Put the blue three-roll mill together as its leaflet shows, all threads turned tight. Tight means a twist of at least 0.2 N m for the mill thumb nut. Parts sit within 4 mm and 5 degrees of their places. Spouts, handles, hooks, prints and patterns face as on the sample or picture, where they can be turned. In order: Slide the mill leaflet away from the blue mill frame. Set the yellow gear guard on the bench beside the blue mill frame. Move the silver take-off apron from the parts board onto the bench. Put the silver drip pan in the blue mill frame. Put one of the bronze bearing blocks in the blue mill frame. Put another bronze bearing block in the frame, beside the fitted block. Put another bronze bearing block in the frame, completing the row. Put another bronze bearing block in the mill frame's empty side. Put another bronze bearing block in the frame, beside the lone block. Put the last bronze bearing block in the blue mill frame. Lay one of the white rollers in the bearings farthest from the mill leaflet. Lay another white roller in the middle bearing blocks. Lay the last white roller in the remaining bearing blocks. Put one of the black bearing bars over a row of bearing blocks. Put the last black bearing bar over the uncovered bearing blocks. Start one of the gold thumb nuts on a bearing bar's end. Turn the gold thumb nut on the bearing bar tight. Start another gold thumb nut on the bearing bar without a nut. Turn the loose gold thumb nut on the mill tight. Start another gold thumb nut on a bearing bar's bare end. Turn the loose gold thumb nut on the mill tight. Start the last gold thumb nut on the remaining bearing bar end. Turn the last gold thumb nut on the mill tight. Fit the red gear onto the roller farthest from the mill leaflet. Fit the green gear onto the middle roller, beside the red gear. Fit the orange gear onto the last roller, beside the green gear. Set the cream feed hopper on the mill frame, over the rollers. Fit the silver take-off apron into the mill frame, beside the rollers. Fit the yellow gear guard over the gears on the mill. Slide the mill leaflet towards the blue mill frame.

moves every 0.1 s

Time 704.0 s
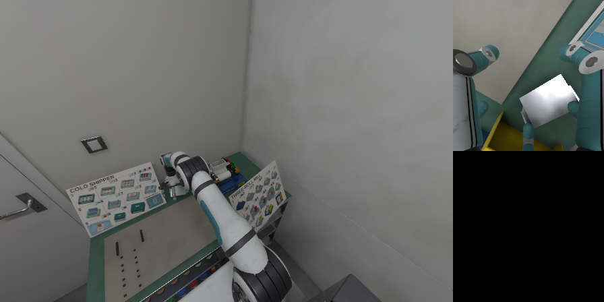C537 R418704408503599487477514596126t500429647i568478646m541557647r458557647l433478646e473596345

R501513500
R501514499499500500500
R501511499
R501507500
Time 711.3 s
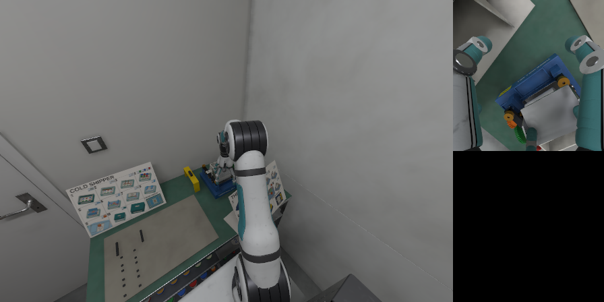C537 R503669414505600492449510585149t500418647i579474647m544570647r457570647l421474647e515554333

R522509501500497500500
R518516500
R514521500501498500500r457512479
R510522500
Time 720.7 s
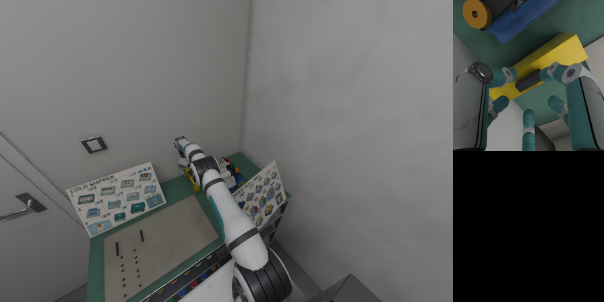C537 R434690445502599511418507444059t500463647i535489647m522531646r478531646l464488646e482601353

hold
R502499499
hold
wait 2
R502501499
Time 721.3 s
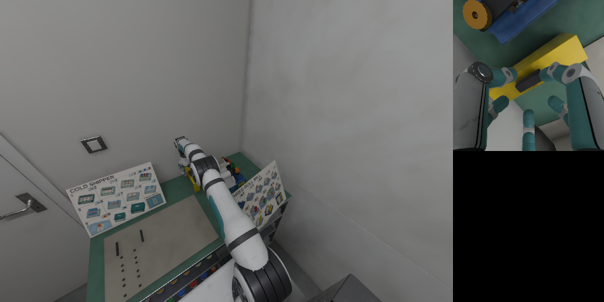C537 R434690445502599511418507444059t500463647i535489647m522531646r478531646l464488646e482601353

R502505499
R503510499
R503513500
R502513500
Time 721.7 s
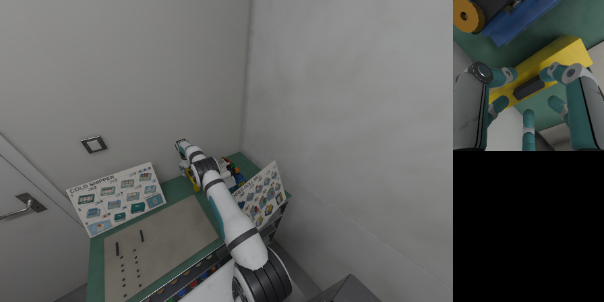C537 R435695445502599511418507444059t500463647i535489647m522531646r478531646l464488646e482603353

R502510500500500500500
R502506499
R501503499
hold
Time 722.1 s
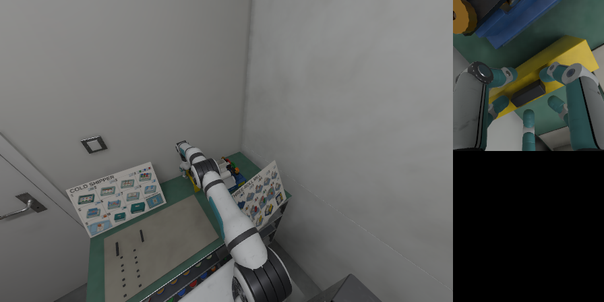C537 R435698445502599511418507444059t500463647i535489647m522531646r478531646l464488646e482605354

hold
Rt500503500i498500500m500499500r500499500l501500500
Rt500506500i495501500m498496500r502496500l504501500
hold
Rt500506500i495502500m497496500r502497500l504501500
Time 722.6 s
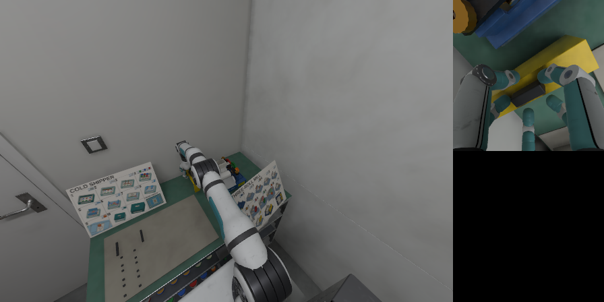C537 R435698445502599510418508444051t500468647i532489647m520528646r480528646l467489646e482606354

Rt500506500i495502500m497496500r503497500l504501500
Rt500506499i500500499m497496500r502497500l499500500
Rt500506499i500500499m497496500r502497500l499500500
Rt500505500m497496500r502497500
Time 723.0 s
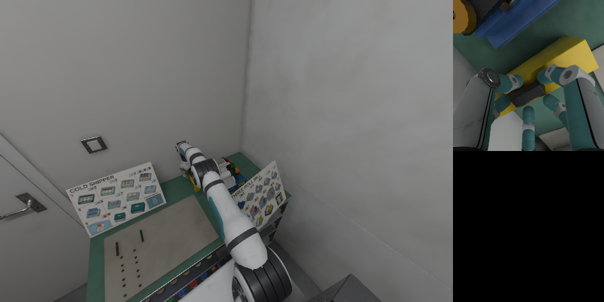C537 R435698445502599510418507444040t500475646i532490647m517524647r482525646l467489647e482606354

Rt500504500m501500500r502497500
Rt500504500m501501500r502497500
Rt500505500r503497500
Rr503497500
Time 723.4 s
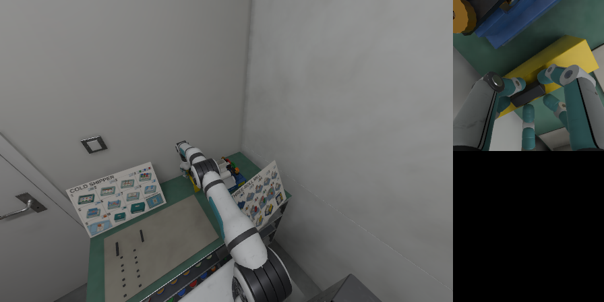C537 R435698445502599510418507444035t500481646i532490646m518524647r485521646l466489647e482606354

Rt500504500r503497500
Rt500505500r502496500
Rt500505500r502496500
Rt500505500r502496500
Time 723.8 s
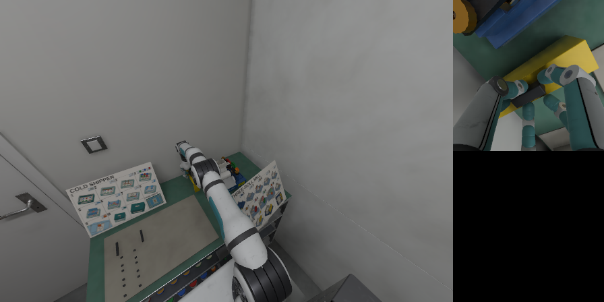C537 R435698445502599511418507444029t500485647i532490646m518525647r487517646l466489647e482606354

Rt500499500r503496500
Rr503496500
Rt500503499m499497499r501499500l501500500
Rt500513494i486504495m491487493r508489492l514505495
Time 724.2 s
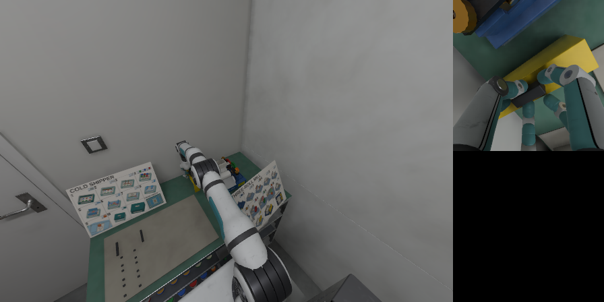C537 R435698445502599511418507444027t500485647i531490646m518525647r489515647l467489647e482606354

Rt500520489i476508489m485479487r514481485l525508489
Rt500519488i476508488m484477485r513481484l524508488
Rt500520486i474508486m485474483r512479483l526508486
Rt500519487i472508484m490483489r511474481l525508486
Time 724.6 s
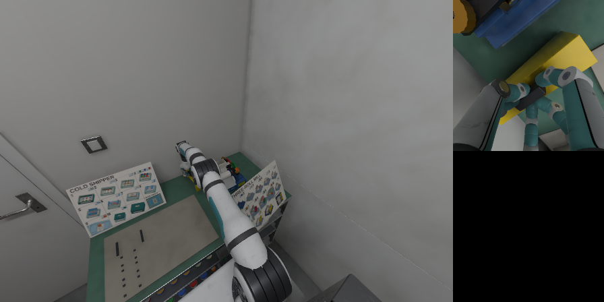C537 R435698445502599510418507444014t500490645i528491645m508515641r495516645l485491640e482606354

Rt500517489i477508487m495489494r509474483l503507498
R501497499t500516490i479508489m496490495r508475484l495507503
R501496499t501516490r507475484l493508503
R501491499t501516490m496489494l494509502
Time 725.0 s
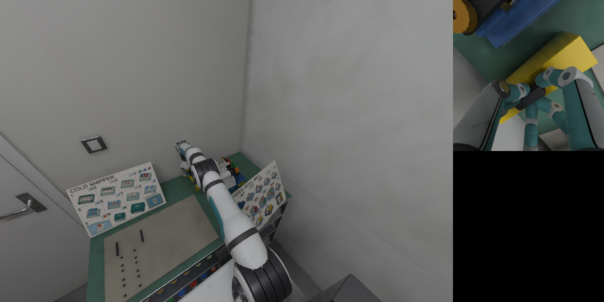C537 R435697445502599510418507444014t500489645i527491645m508515641r494516645l484491641e482605354

R502487499
R501483499t501516489m497489494r507474483l497510500
R501483499t501517489i478509488m497487493r508472482l498511499
R501485499t501520486i475510485m495485490r510470478l502513497
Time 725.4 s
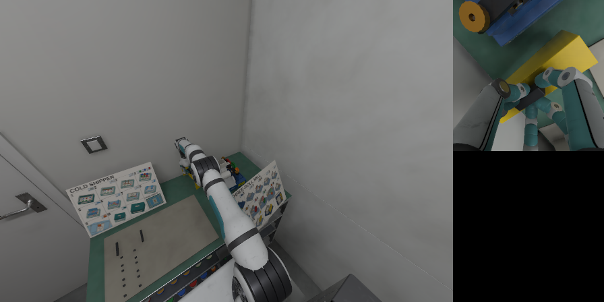C537 R435691445502599511418507444014t500490645i526491645m508515641r494517645l482491642e483602353

R501489499t501522484i473511482m493482488r511468475l504514495
Rt502523483i472512481m493481487r512466473l505514495
Rt502522484r511467475l504515496
Rt502522484i472512482r509467476
Rt502522484m493480487l503515496
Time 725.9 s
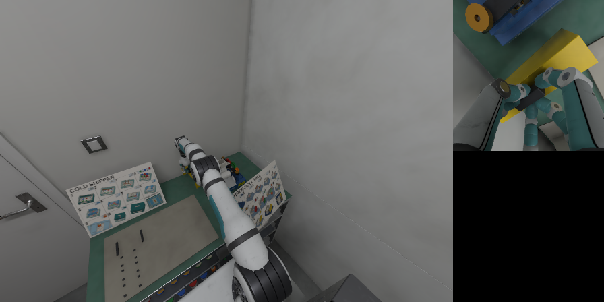C537 R435689445502599510418507444014t500490645i526492644m508515641r494517645l483492641e483601353

R502497499t502522484l503516496
R505492500500501500500t502522484
R508485501t502522484r509466476l502517496
R513473503500501500500t502522484i473513482m494479486r508466475
